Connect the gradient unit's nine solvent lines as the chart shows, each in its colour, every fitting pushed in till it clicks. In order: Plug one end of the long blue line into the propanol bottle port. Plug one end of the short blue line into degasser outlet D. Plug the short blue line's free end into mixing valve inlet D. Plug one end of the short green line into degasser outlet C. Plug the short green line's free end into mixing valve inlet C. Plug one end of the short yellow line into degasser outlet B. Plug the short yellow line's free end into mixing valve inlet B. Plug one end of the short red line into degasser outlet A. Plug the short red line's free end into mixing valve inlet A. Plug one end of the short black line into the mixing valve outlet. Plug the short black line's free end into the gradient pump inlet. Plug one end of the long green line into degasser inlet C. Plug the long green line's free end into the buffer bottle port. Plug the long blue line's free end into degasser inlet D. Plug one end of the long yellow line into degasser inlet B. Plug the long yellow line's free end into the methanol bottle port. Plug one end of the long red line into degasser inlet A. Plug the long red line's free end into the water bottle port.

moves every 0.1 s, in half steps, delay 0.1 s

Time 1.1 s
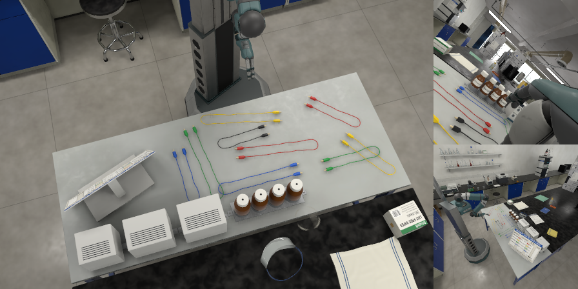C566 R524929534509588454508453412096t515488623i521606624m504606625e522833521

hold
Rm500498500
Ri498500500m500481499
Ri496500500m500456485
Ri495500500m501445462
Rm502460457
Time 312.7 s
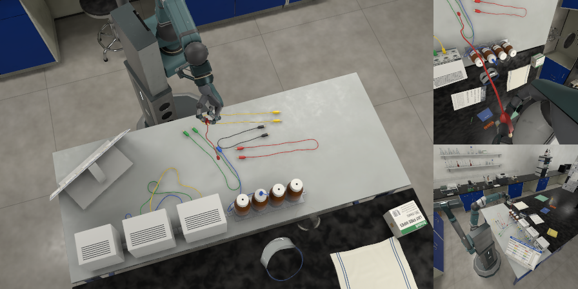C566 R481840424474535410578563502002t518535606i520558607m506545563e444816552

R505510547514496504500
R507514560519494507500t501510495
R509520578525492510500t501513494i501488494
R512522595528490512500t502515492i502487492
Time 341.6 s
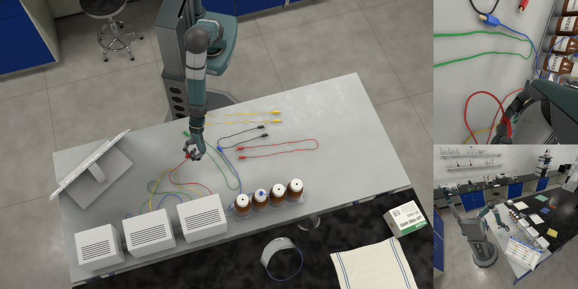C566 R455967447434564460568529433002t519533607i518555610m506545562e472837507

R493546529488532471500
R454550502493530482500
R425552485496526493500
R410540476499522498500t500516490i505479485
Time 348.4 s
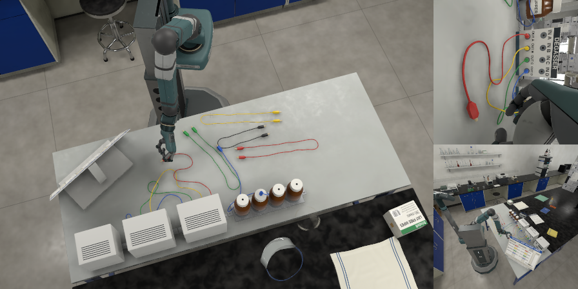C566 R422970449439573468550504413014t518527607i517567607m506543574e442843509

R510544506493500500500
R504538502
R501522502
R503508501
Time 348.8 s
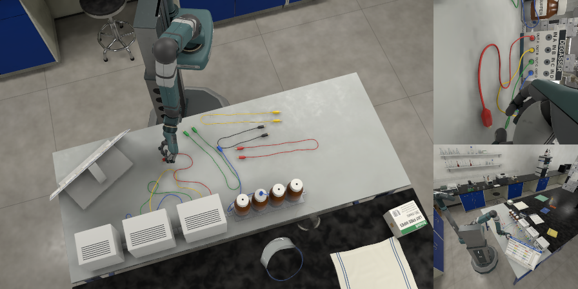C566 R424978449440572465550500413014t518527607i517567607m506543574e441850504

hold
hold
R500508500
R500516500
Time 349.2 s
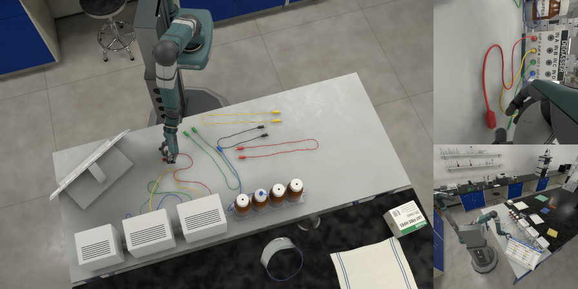C566 R424978449440572465550500413014t518527607i517567607m506543574e442850504

R502526499
R502530499
R500526500
R500520500
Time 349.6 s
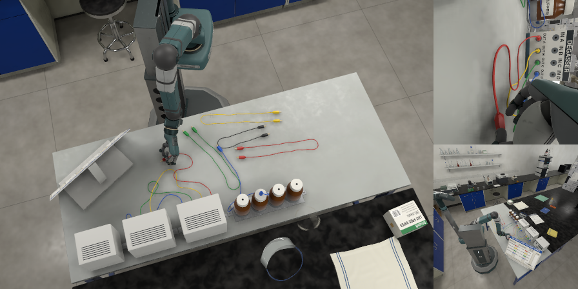C566 R424984449440572465550500414014t518527607i517567607m506543574e441856500

hold
hold
Rt501504501i500496501
hold
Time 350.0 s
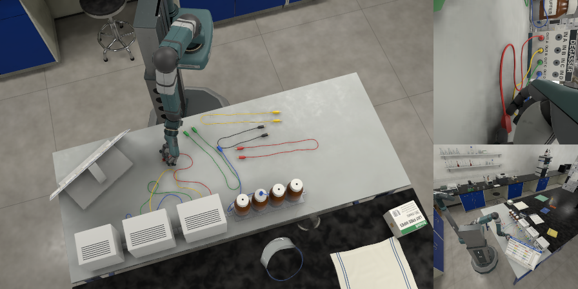C566 R424985449440572465550500413013t516527606i517567607m506543574e441856500

Rt501504500i500495500
Ri500495500
Rt501502500i501495500
Rt501498500i501495500
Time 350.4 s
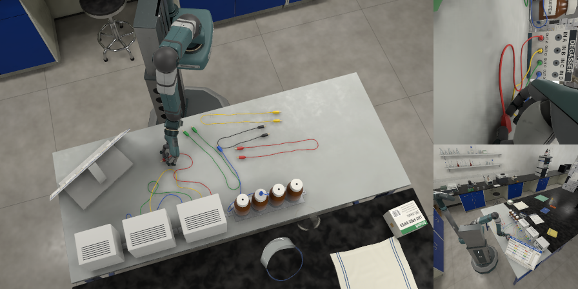C566 R424985449440572465550499413008t517531606i518564608m506543574e441856500

Rt501496500i501495500
Ri501495500
hold
Rt500501500i499500500
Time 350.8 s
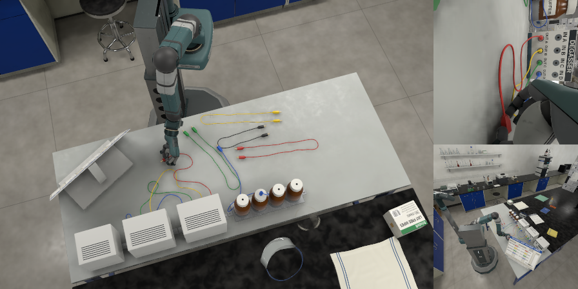C566 R424985449440572465550499413008t517528606i518560607m506543574e441856500

Rt500503499i500498499m500500499
Rt501505499i501496499m500500497
Rt501505499i501495499
Rt501504499m500500497
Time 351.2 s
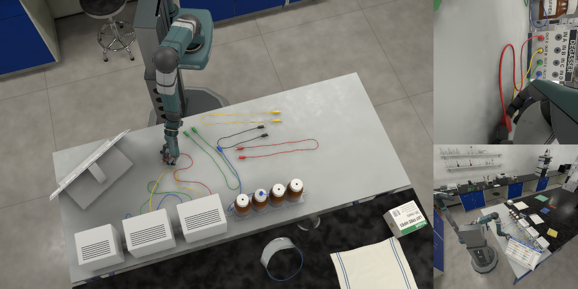C566 R424985449440572465550500413005t517531605i518559606m506543573e441857500

Rt501504499i501496499m500500497
Ri501495499m500500497
Rm500500497
R498502501t501508496i502490495m500500497
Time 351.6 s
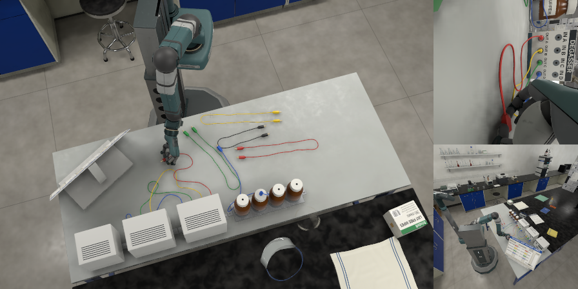C566 R424985449440572465550500413003t518533605i519559607m506543569e441856500

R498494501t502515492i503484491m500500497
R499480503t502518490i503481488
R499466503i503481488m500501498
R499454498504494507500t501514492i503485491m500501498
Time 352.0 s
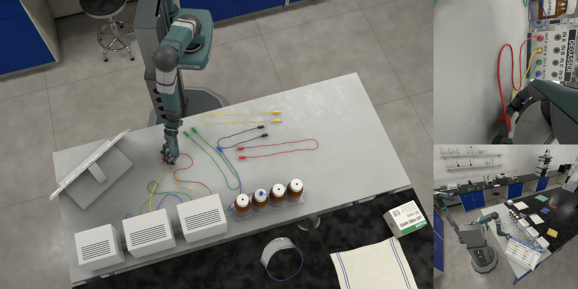C566 R424982449440572465550500414002t518534606i519558608m506543565e441853502

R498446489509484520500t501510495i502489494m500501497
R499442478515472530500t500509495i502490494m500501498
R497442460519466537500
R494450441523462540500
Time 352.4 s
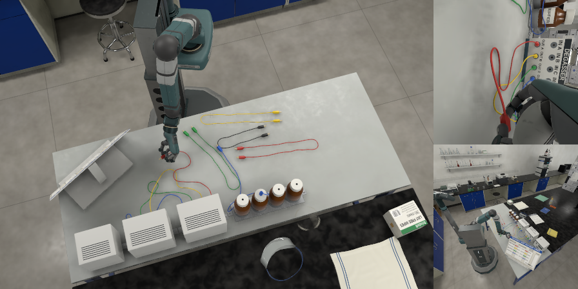C566 R424971446434565462561515422003t518534606i519558608m506545562e444843509

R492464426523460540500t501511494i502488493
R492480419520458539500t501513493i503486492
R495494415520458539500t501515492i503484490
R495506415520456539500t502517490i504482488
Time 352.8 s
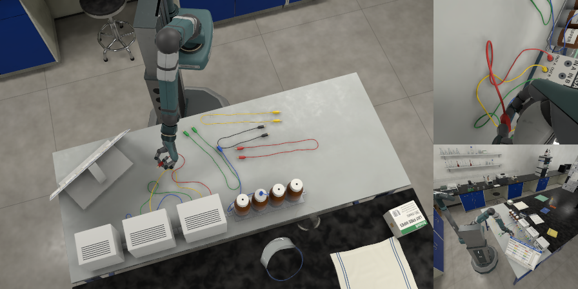C566 R422964430430552451571546446003t518534606i518558608m506545562e445843509

R495514415522456538500t502519489i504481487
R496520417521454536500t502520488i504480486
R498526418518454536500
R500530421517454534500
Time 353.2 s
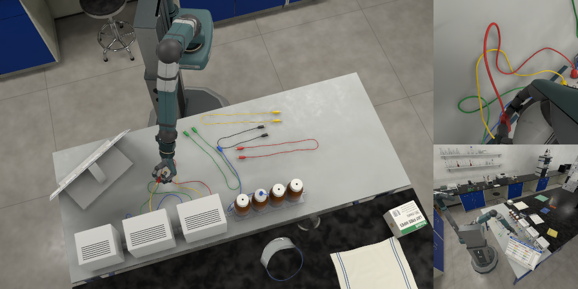C566 R421966414434543438569568475003t518534606i519558608m506545562e445850503

R503530422519454533500
R504526428517456529500
R508522438515460526500
R510516446510470517500t503521487i504479486
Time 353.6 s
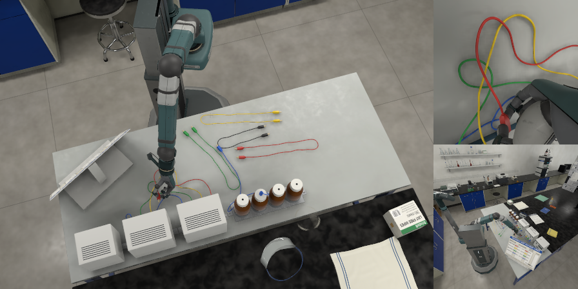C566 R421972397448538424554584506003t517534607i519558608m506545562e445864495

R511508452505484509500
R509502464502494503500
R506498483t503520488i504481487
Rt502516491i503484490
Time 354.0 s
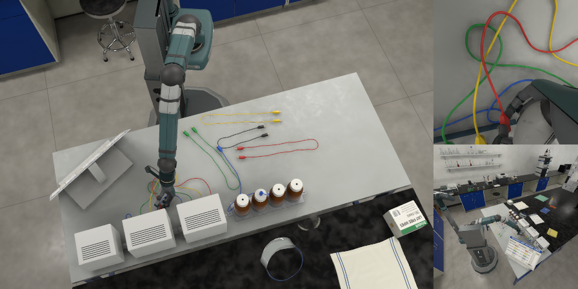C566 R424974387457539419545587518003t518533607i519558609m506545562e446874491

R500498500498500501500t501512494i502488493m500501499
R500500500t501511495i502489494
Rt501511494m500499500
R502500496501502497500m500499501
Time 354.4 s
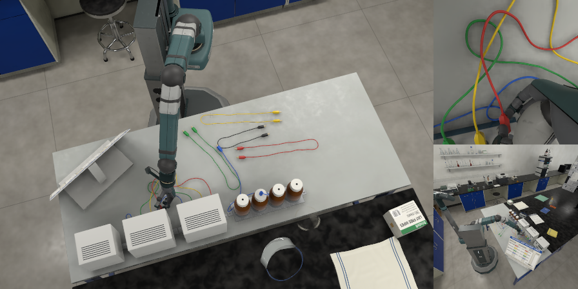C566 R424974386457538418545588517004t518533607i518558609m506546561e446874491

R507500489504504495500
R510500485504504495500
R507500489
R504500491
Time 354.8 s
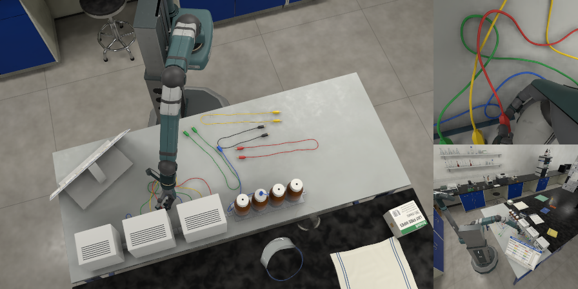C566 R425974384456541420547586518003t518533607i518558609m506545562e447876491

R502500492502500499500
R502500492
R502500496500500500500t501512494i503488493
Rt501514493i503486492
